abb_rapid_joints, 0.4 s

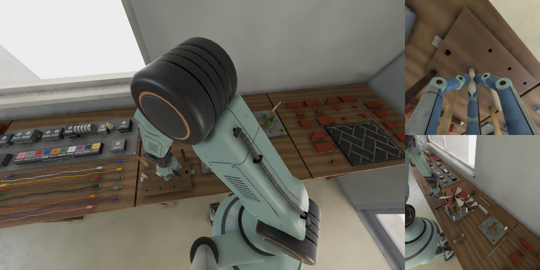R joints -52 37 122 -9 19 -40, 248 329 66, 0 1 -100, -18 98 1, 7, tips 0 -13 144, 9 6 144, -10 6 144. Torso joints 318. Base. Camera 35 200 754, 51 -7 -86, -15 -99 0
MoveAbsJ [-51.5,36.8,121.6,-8.8,19.0,-40.3], vmax, fine, tool0;
g_MoveTo 7.4;
Set_thumb [0.0,-12.6,144.2];
Set_index [9.2,5.6,143.9];
Set_middle [-10.0,6.0,143.9];
Set_torso [318.4];
Set_base [0.0,0.0,0.0];

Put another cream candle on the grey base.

MoveAbsJ [-51.5,36.8,121.6,-8.8,18.9,-40.3], vmax, fine, tool0;
g_MoveTo 19.1;
Set_thumb [0.0,10.4,129.2];
Set_index [-18.8,-11.4,118.9];
Set_middle [18.0,-11.0,119.9];
